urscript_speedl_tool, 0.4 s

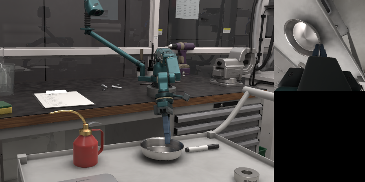R 124 391 1105, 9 91 -40, 33 36 87, 5. Camera 1244, 1 19 98, 100 -3 0

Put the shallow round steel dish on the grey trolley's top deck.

speedl(in_tool([0.001, 0.001, 0.002, 0.00, 0.01, 0.00]), a=5)
rq_move(142)
